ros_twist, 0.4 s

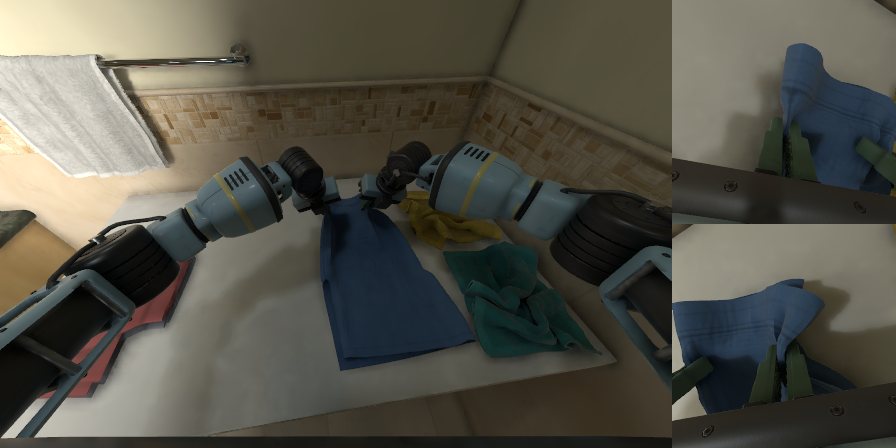R 691 -87 855, 35 31 -88, 13 -95 -28, 7. L 678 30 854, 42 -19 -89, 13 -95 27, 5. Base. Head 0 46. Camera 205 0 1284, 70 0 -72, 0 -100 0

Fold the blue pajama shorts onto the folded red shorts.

right_twist: {linear: {x: -0.031, y: -0.005, z: 0.109}, angular: {x: 0.01, y: -0.14, z: -0.04}}
right_gripper: {position: 0.008}
left_twist: {linear: {x: -0.028, y: -0.004, z: 0.108}, angular: {x: 0.01, y: -0.14, z: 0.04}}
left_gripper: {position: 0.007}
cmd_vel: {linear: {x: 0.000, y: 0.000}, angular: {z: 0.000}}
head: {pan: 0.00, tilt: 0.00}
